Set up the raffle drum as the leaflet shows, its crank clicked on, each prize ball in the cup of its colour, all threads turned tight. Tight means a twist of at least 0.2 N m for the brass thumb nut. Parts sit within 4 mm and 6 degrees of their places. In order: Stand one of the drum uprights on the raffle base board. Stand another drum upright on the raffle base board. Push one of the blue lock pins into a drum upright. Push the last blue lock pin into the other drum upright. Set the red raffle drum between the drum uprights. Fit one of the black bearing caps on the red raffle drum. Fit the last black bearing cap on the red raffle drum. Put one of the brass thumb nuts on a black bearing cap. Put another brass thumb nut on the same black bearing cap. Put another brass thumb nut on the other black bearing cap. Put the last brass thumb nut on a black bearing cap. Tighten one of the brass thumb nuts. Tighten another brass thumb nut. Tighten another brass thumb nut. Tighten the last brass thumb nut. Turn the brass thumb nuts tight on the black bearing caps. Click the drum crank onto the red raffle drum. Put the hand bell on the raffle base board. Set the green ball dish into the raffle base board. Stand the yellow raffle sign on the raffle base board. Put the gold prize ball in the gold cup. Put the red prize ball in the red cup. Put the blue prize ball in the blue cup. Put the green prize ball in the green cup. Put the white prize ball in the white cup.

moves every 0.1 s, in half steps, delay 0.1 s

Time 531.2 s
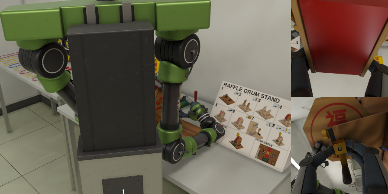C524 R534674615430504571491599486017t500484642i512518646m488518647e515666512 L511657635550574545432501573079t500548644i512452647m488452646e444655540

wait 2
L498498498
hold
L496498500t500473497i500524498m500524498
L492498503t500501500i500500501m500500501
L490496505502500502500t500501500i500499500m500499500
Lt500503500i500498500m500498500
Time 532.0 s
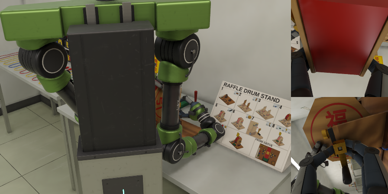C524 R534674615430504571491599486017t500484642i512518646m488518647e515666512 L511657635550574545432501573082t500549644i512449647m488450647e444655540

L488490499t500504500i500499500m500499500
L477474489500498500500t500509500i500495500m500495500
R502502496502500496500 L466456478t500513501i500488500m500488500
R504504496507500489500 L458442467i500488499m500488500
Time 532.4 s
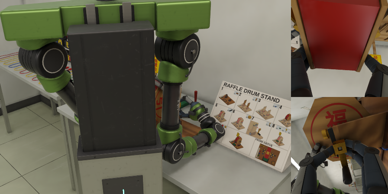C524 R534674615430504571491599486017t500484642i512518646m488518647e515666512 L509655635549574546432500573095t500555644i512443647m488443647e443655540

R504506498519500477500 L457438463i500492500m500493500
R504506498534502464500 L461442462i500501500m500501500
R504506498545502451500 L468452468i500504500
R504506500554500440500 L476462475t500499500m500503500
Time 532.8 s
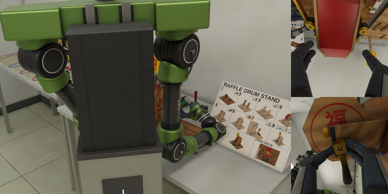C524 R534675615431505572505600498017t500484642i512518646m488518647e516666513 L502645629549574546431500573111t500564645i512435647m488436647e442656539

R504504500558500436500 L485474483
R504504500558500438500
R502504498549500447500
R502502498537500459500
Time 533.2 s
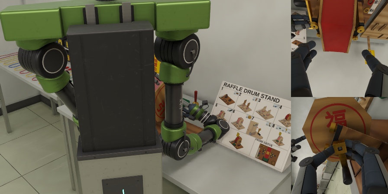C524 R534675615433504574538588529017t500484642i512518646m488518647e520667518 L499641627549574546431500573108t500563645i512438647m488438647e442656539

R502502498524500474500
L498498496
R502500498506500494500
hold
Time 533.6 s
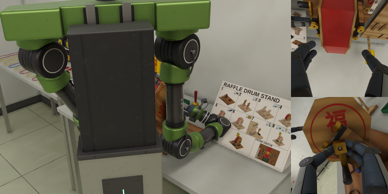C524 R534675615434503575550576541017t500484642i512518646m488518647e522667520 L499641627549574546431500573108t500563645i512438647m488438647e442656539

hold
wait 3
L500500500
hold
hold
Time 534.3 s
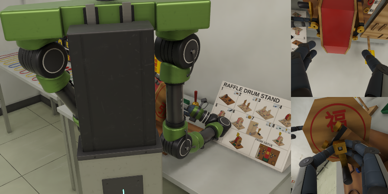C524 R534675615434504575551576541017t500484642i512518646m488518647e522667520 L499641627549574546431500573108t500563645i512438647m488438647e442656539

L500498498
hold
hold
R500498498
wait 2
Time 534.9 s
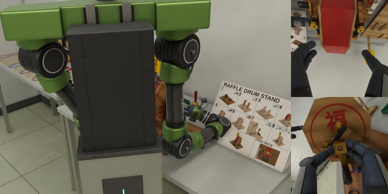C524 R534675615434504575551576541017t500484642i512518646m488518647e522667520 L499641627549574546431500573108t500563645i512438647m488438647e442656539

hold
R498498498
hold
hold
R500498498
R498498498
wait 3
R500500500t500532481i500471486m500470485
R502500500t500513495i500488496m500488496
Rt500499500i500501500m500501500
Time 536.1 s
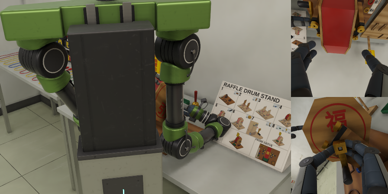C524 R534675615434504575551576541017t500484642i512518646m488518647e522667519 L499641627549574546431500573108t500563645i512438647m488438647e442656539

R502500500t500498500i500502500m500502500
Rt500498500i500503500m500503500
R502500498t500497500i500504500m500503500
R509498487t500491501i500508500m500510499
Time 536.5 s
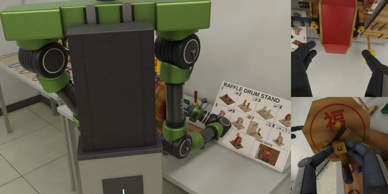C524 R534675615434504575550576541023t500480643i512521646m488521647e522667520 L499641627549574546431500573108t500563645i512438647m488438647e442656539

R513498483498500500500t500488502i500507500
Rm500506500
Rt500497501
hold
